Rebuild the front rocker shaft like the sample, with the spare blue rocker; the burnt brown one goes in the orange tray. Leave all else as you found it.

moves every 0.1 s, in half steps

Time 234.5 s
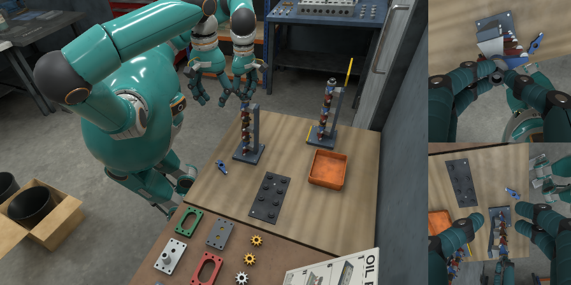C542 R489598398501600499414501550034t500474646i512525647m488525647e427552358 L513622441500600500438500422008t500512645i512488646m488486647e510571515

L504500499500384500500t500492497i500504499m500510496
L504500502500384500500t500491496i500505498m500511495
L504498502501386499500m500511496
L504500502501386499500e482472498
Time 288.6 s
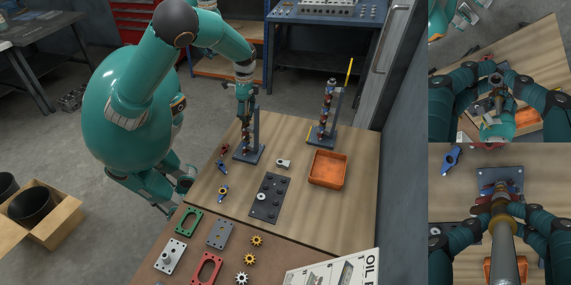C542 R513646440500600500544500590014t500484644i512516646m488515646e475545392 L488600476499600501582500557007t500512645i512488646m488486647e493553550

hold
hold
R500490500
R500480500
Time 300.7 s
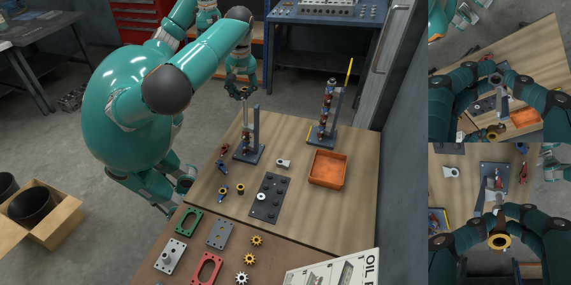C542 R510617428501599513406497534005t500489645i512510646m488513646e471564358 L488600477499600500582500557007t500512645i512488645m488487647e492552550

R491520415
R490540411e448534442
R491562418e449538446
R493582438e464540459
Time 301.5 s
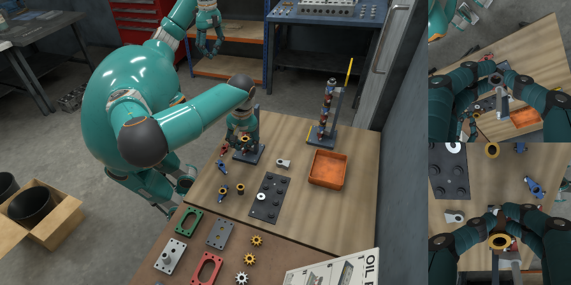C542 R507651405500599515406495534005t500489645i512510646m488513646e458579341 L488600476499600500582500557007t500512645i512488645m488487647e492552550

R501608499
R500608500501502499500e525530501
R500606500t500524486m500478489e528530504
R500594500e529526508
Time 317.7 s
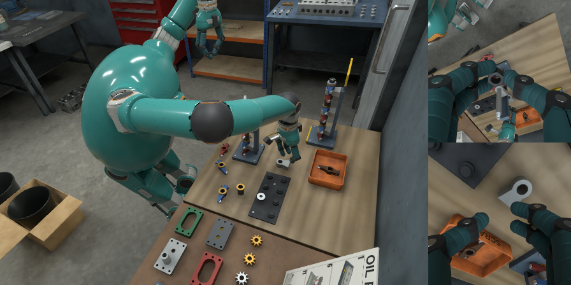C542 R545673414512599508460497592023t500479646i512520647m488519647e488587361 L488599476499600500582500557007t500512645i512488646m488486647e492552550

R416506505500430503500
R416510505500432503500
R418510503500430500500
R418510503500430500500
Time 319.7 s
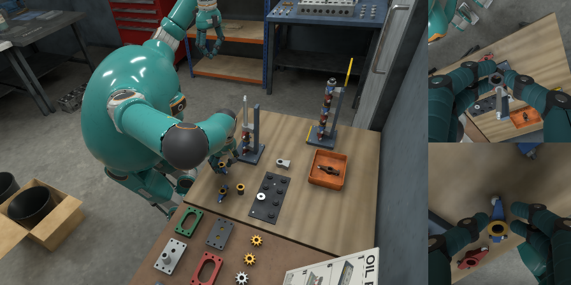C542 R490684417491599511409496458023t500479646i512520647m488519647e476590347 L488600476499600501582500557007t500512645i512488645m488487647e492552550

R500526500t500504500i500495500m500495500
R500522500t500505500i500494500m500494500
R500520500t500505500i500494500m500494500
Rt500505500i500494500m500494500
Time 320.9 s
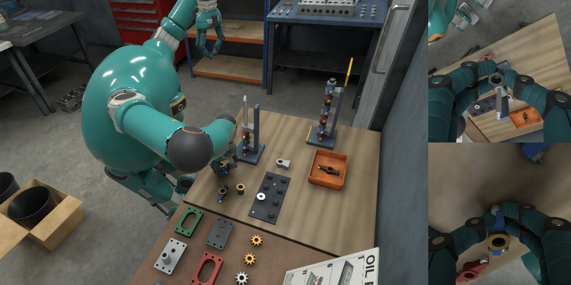C542 R490688416491599511409496458005t500488645i512509646m488511647e477593348 L488600476499600501582500557007t500512645i512488645m488487647e492552550

R500480500t500526486
R500460500500502500500
R500444500500506500500
R500436500500510500500
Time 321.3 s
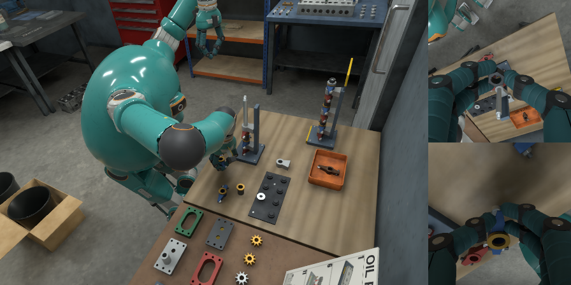C542 R490679416492599511408497461005t500488645i512509646m488511647e474590346 L488599476499600501582500557007t500512645i512488645m488487647e492552550

R499432501500514500500e472462494
R499430501500516500500
R500430500500518500500
R500430500499518501500
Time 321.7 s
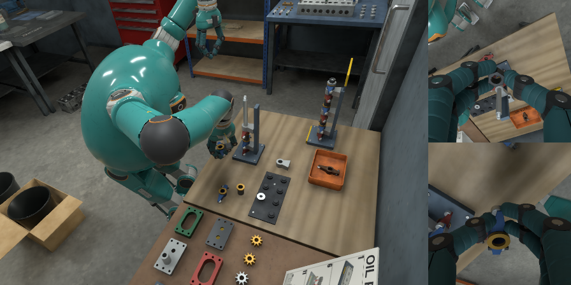C542 R490663416494599512404497473005t500488645i512509646m488511647e467582345 L488600476499600500582500557007t500512645i512488645m488487647e492552550

R500430500500516503500
R500430500501516501500
R500430500500516500500
R500430500500516500500e476474501
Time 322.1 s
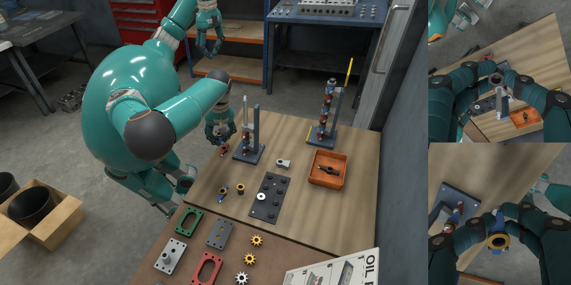C542 R490648416495599512401497486005t500488645i512509646m488511647e461577343 L488600476499600501582500557007t500512645i512488645m488487647e492552550

R500432500500516500500e477474502
R500430500500516500500
R499430501501516501500
R499432501501516501500
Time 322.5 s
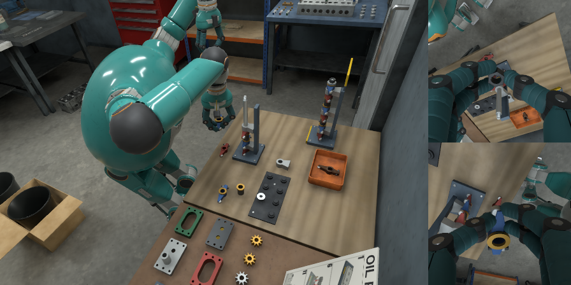C542 R490632417497599513400497498005t500488645i512509646m488511647e457573343 L488600476499600501582500557007t500512645i512488645m488487647e492552550

R500434500500516500500
R501438501500516500500
R506446506499516501500
R515456513499516501500
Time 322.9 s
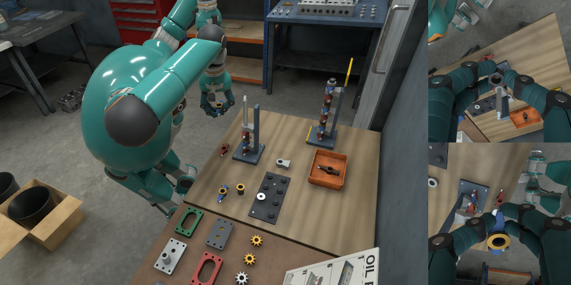C542 R491620417498599513401497511005t500488645i512509646m488511647e455569345 L488599476499600501582500557007t500512645i512488645m488487647e492552550

R535470531500518500500
R552482547500520500500
R563492558500522500500
R568498563500522500500
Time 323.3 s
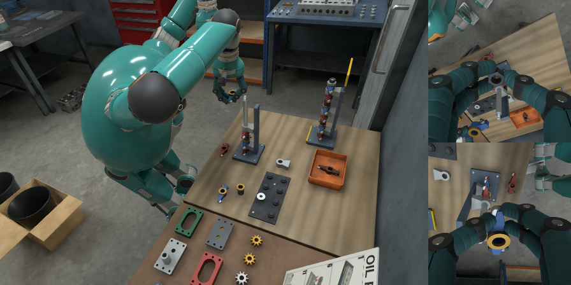C542 R503616428500599513404496526005t500488645i512509646m488511647e465564354 L488600476499600501582500557007t500512645i512488645m488487647e492552550

R558502553501518499500
R541502535501514499500
R521500516
R506500506t500525486m500476488
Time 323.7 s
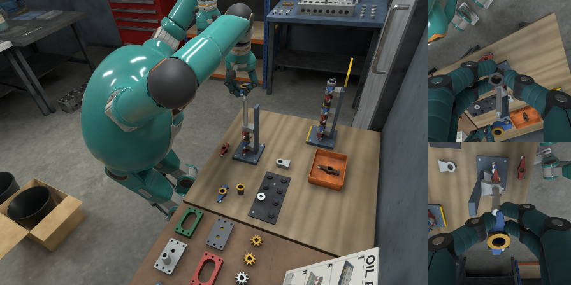C542 R510616435501599513406496534005t500488645i512509646m488511647e473562362 L488600476500600501582500557007t500512645i512488645m488487647e492552550

hold
hold
R500512497504500502500
R502526496507498502500
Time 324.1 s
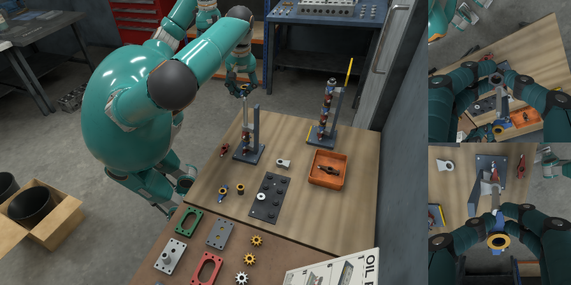C542 R510618435500599515406495534005t500488645i512509646m488511647e473563361 L488600477500600500582500557007t500512645i512488645m488487647e492552550

R500534497504498502500
R500532500501500501500 Lt500494498i500504499m500505498
R501522501501500501500
R500514500
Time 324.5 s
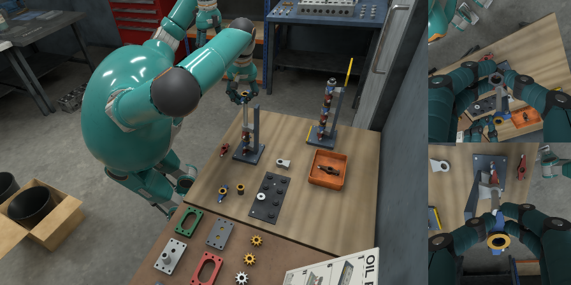C542 R510624435499599517406494533005t500488645i512509646m488511647e474566360 L488600476499600501582500557007t500512645i512488646m488487647e492552550

R500510500
R500508500
R500504500
hold
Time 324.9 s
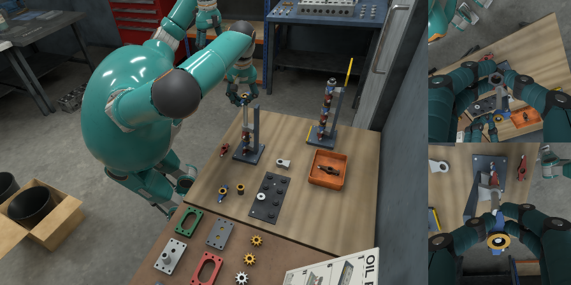C542 R510626434499599517406494533005t500488645i512509646m488511647e475567359 L488600476499600501582500557007t500512645i512488646m488487647e492552550

hold
hold
R500510500
R500522500
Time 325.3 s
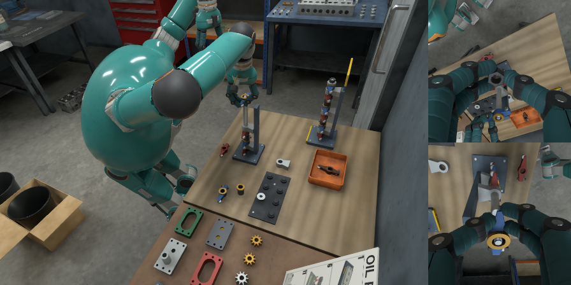C542 R510627434499599517406494533005t500488645i512509646m488511647e475567359 L488599476500600501582500557007t500512645i512488646m488487647e492552550

R500528500
R500530500
R500540500
R500552500
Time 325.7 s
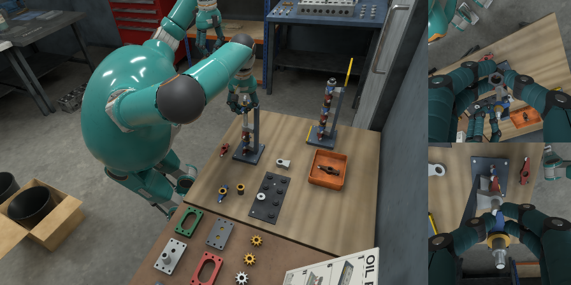C542 R510635434499599517406494533005t500488645i512509646m488511647e476569359 L488599476500600501582500557007t500512645i512488646m488487647e492552550

R500556500
R501556501
R500554500e511514503
R500552500e510512502
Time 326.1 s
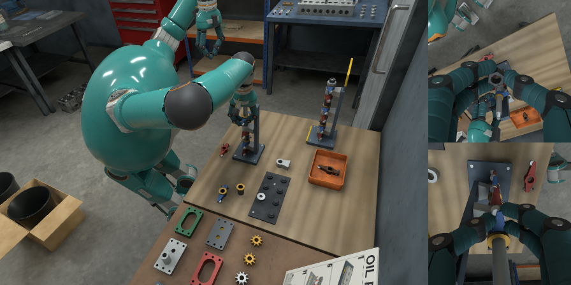C542 R510648434499599517406494533005t500488645i512509646m488511647e479574359 L488600476499600501582500557007t500512645i512488646m488487647e492552550

R500540500
R500526500
R500514500
hold
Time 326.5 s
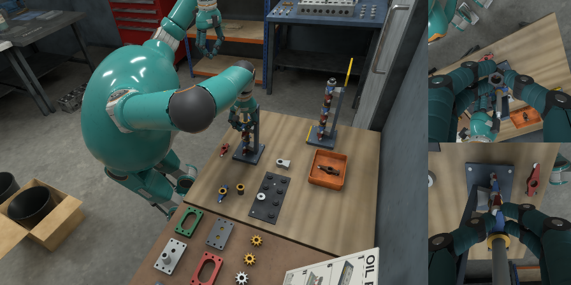C542 R510653434499599517406494533005t500488645i512509646m488511647e481576359 L488599476500600501582500557007t500512645i512488646m488487647e492552550

hold
R503500500t500513495i500490496m500487495
Rt500501500i500499500m500499500
Rt500499500i500501500m500501500
R500500500t500498500i500503500m500502500
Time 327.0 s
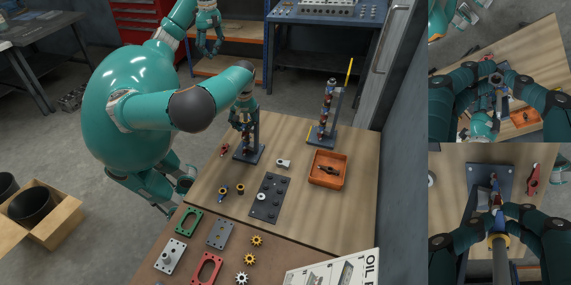C542 R510652434499599517406494533009t500486646i512511647m488513648e481576359 L488600476499600501582500557007t500512645i512488646m488487647e492552550

Rt500497499i500503499m500503499
Rt500493499i500508499m500507499
Rt500493500i500507500
Rt500497501m500504500
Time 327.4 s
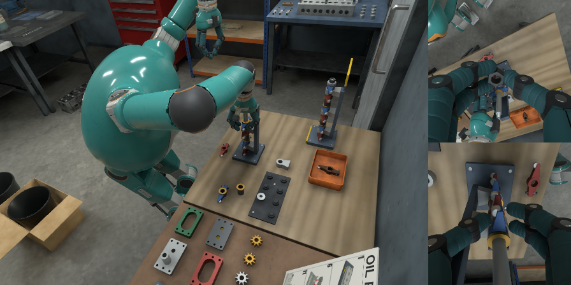C542 R510652434499599517406494533021t500480645i512517646m488519647e481576359 L488600476499600501582500557007t500512645i512488646m488487647e492552550

Rm500501500
R500488500
R499470496
R492462474i500501500
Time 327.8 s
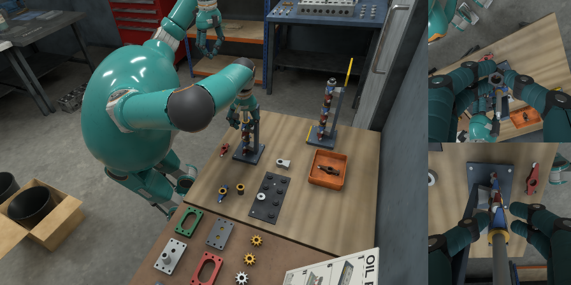C542 R510649434499599517406494533022t500480646i512519646m488520647e480575358 L488600476499600501582500557007t500512645i512488646m488487647e492552550

R480468444t500499500
R477480423497516500500t500494500i500506500m500505500
R481492413496540501500i500505500
R485502415494558503500e431506453
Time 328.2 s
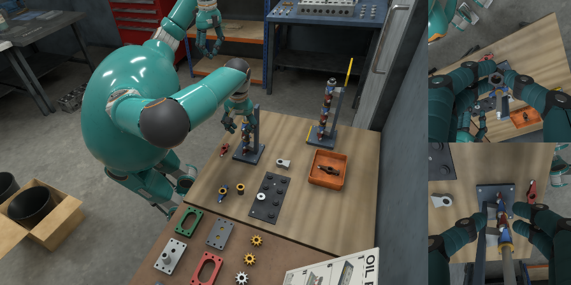C542 R506645419502599516411494546030t500476646i512523646m488523647e466576347 L488600476499600500582500557007t500512645i512488646m488487647e492552550

R489510419493566501500e439506464
R492518428491568503500
R492528436493568504500
R496538446494568506500
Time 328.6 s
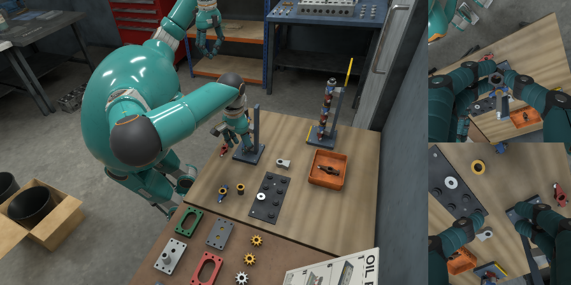C542 R504648402506599509446496584033t500474646i512524646m488525647e455578340 L488600476499600500582500557007t500512645i512488646m488487647e492552550

R496546455494570506500
R497554465494570506500
R498564472496568507500
R499572482496566507500e524510505
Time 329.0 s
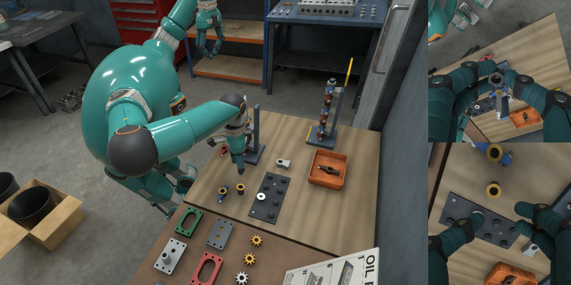C542 R503660394504600502495498600033t500474646i512524646m488525647e454582338 L488600476500600500582500557007t500512645i512488646m488487647e492552550

R500578489497566506500e532508511
R500570494498552504500
R500556497500530503500
R500534500501514501500
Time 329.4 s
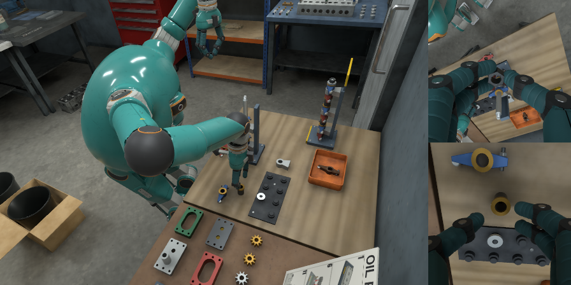C542 R503675392500600500533500595033t500474646i512524646m488525647e461585340 L488600476499600501582500557007t500512645i512488646m488487647e492552550

hold
hold
hold
R500500500
R500504500
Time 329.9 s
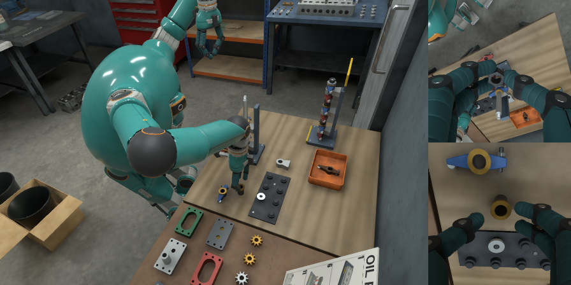C542 R503677392500600500534500594033t500474646i512524646m488525647e461585340 L488600476500600501582500557007t500512645i512488646m488487647e492552550

R500518500
R500530500
R500536500
R500534500t500506500i500495500m500495500
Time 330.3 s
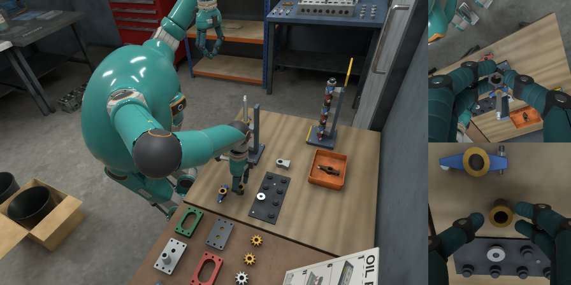C542 R503683392500600500534500594033t500474646i512524646m488525647e464587341 L488600476499600501582500557007t500512645i512488646m488487647e492552550

R499530499t500512500i500488500m500488500
R500522500t500505498i500497499m500496499
R500512500t500503500i500498500m500497500
Rt500502500i500499500m500498500
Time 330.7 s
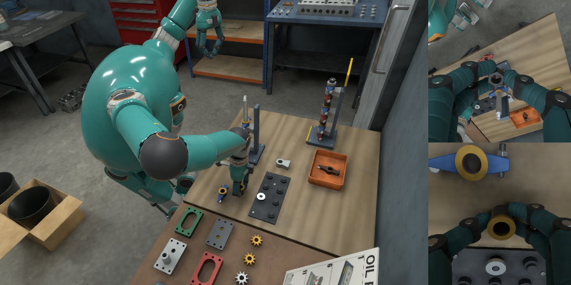C542 R503688392500600500534500594019t500482645i512518646m488518646e466589341 L488600476499600501582500557007t500512645i512488646m488487647e492552550

Rt500509498i500493499m500493499
Rt500514494i500489496m500489496
Rt500516493i500488496m500488495
Rt500514494m500488495
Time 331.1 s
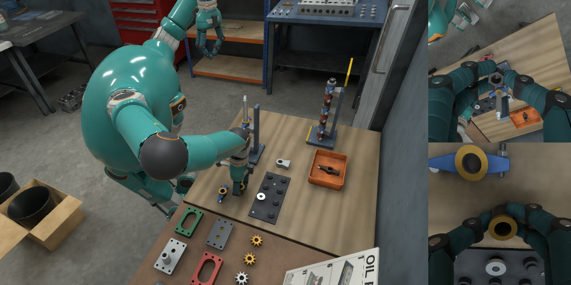C542 R503688392500600500534500594013t500485645i512515646m488516646e466589341 L488600476499600501582500557007t500512645i512488646m488487647e492552550

Rt500509496i500492497m500492497
hold
R500496500
R500478500 Li500505498m500504499
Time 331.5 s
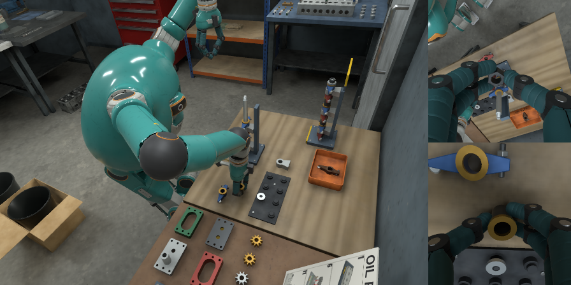C542 R503687392500600500534500594013t500485645i512515646m488515646e465589341 L488600476499600501582500557007t500512645i512488646m488487647e492552550

R500458500
R500444500e479474498
R500436500
R500432500499502501500t500511496m500491497
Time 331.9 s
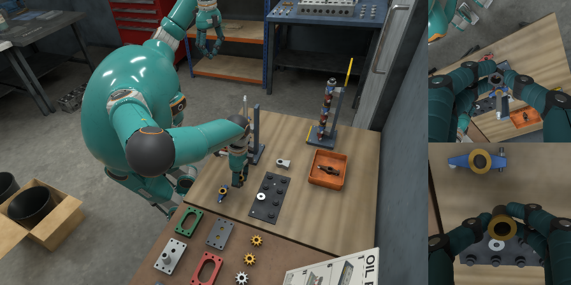C542 R503674392500600500535500594013t500485645i512515646m488515646e461585340 L488599476499600500582500557007t500512645i512488646m488486647e492552550

R500430500t500513495i500491497m500490497
R500430500500502500500t500514494i500489496m500489496
R500430500500502500500t500515494m500488496
R500430500t500514494
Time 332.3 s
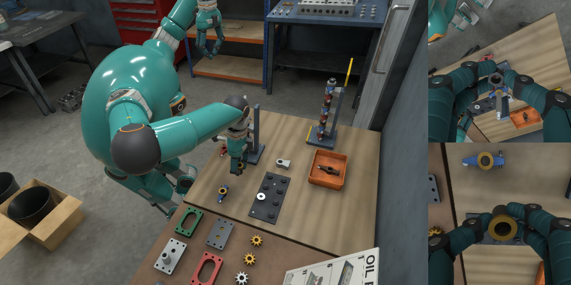C542 R503659392500600500536500593013t500485645i512515646m488515646e455581339 L488600476499600501582500557007t500512645i512488646m488486647e492552550

R500430500500502500500
R500432500
R500432500e489480505
R500430500500502500500
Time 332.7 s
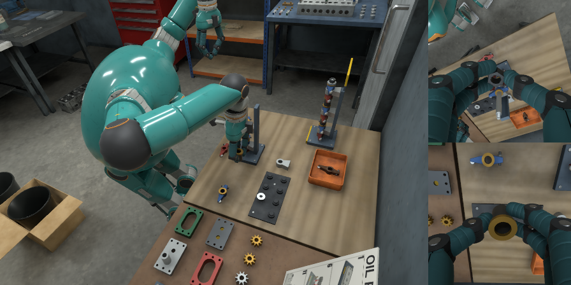C542 R503643392501600500537500593013t500485645i512515646m488515646e451578339 L488600476499600501582500557007t500512645i512488646m488486647e492552550

R499430501
R500432500500502503500
R500432500500502503500
R501432501500502500500
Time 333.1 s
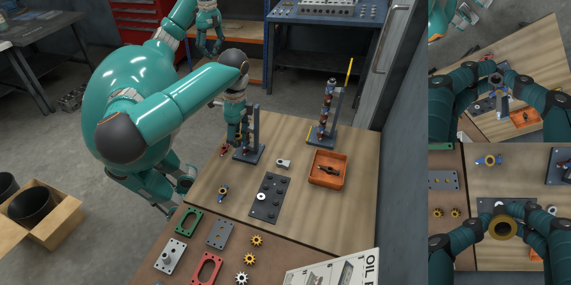C542 R503628392500600500539500592013t500485645i512515646m488515646e450575340 L488600476499600501582500557007t500512645i512488646m488486647e492552550

R500436503
R501444507500502500500
R504454516
R507466537499502501500e523470525
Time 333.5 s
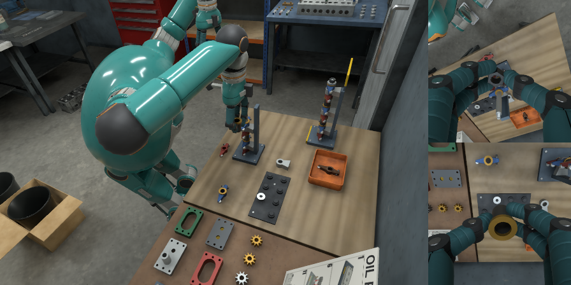C542 R504616395500600500540500592013t500485645i512515646m488515646e451571342 L488600476499600501582500557007t500512645i512488646m488486647e492552550

R513480560e536460538
R519490584500504500500
R521496601e558458561
R523500608e544436582
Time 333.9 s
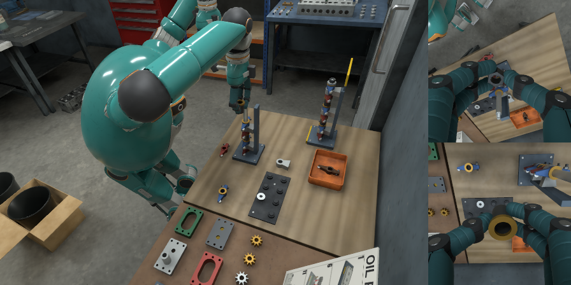C542 R508614414499600500542500591013t500485645i512515646m488515646e462562353 L488600476499600501582500557007t500512645i512488646m488486647e492552550

R523500608501502499500e527418598
R521498604501504499500e518424604
R519500592501504499500e517442597
R515502571e515466577
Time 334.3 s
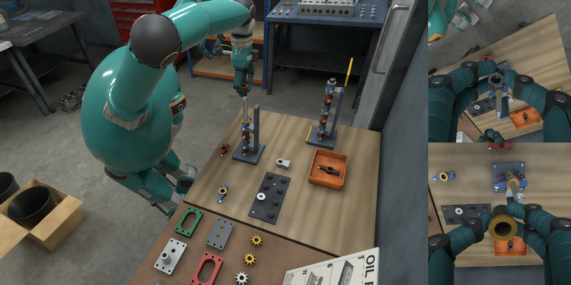C542 R512615436500600500544501590013t500485645i512515646m488515646e467547375 L488599477499600501582500557007t500512645i512488646m488486647e492552550

R511500550e508480553
R506500524
hold
hold
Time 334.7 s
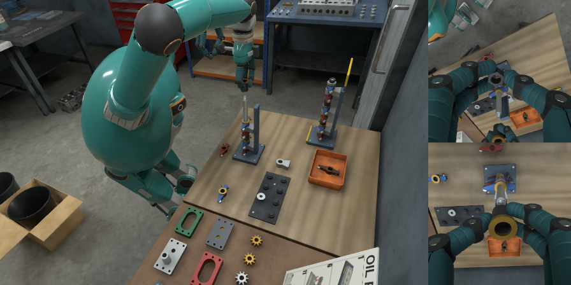C542 R513614440500600500544500590013t500485645i512515646m488515646e468544382 L488599476499600501582500557007t500512645i512488646m488486647e492552550

hold
R500512500501500499500
R499524501503502497500e499498499
R500528500504502499500e497496500
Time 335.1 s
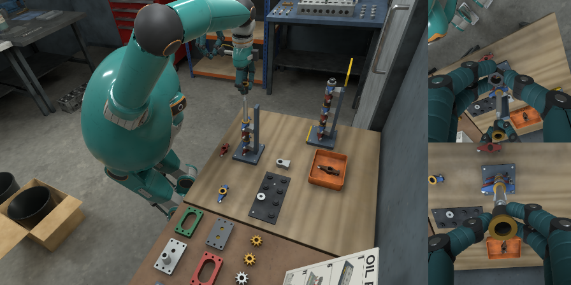C542 R513618440501600502544498590013t500485645i512515646m488515646e468544382 L488599476500600500582500557007t500512645i512488646m488486647e492552550

R500528500e499498501
R500526500501500499500e501502501
R500520500e500500503
R500512500e500498503
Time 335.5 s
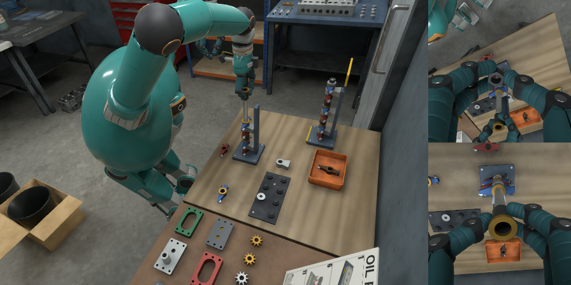C542 R513623440502600503544497589013t500485645i512515646m488515646e468544382 L488600476499600501582500557007t500512645i512488646m488486647e492552550

R499510499
R499508499
R500506500
R501504501
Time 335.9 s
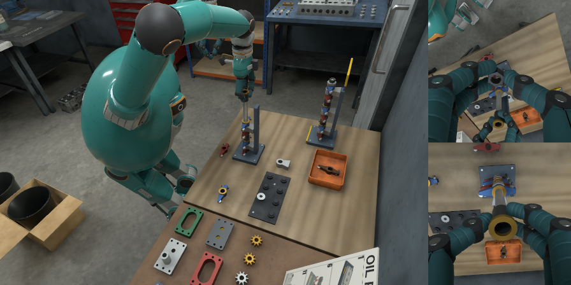C542 R513625440502600503545497589013t500485645i512515646m488515646e469544382 L488600476499600501582500557007t500512645i512488646m488486647e492552550

R500502500
hold
hold
R500510500
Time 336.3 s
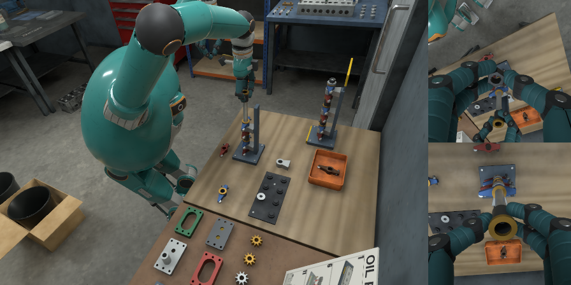C542 R513625440502600503545497589013t500485645i512515646m488515646e469544382 L488600476499600501582500557007t500512645i512488646m488486647e492552550

R500520500e503498509
R500526500e503498511
R500524500e504500510
R500526500e505500509
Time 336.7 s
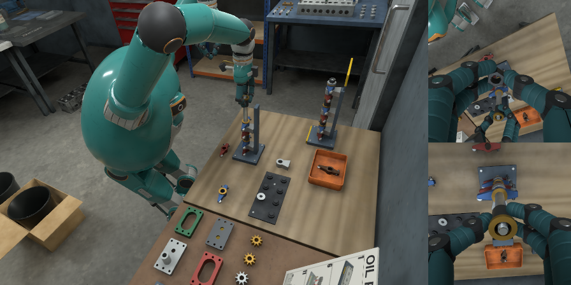C542 R513631440502600503544497590013t500485645i512515646m488515646e470544384 L488600476499600501582500557007t500512645i512488646m488486647e493552550

R500526500e507500510
R500536500e508502514
R500546500t500513495i500488496m500487495e512502519
R500550500e515502522
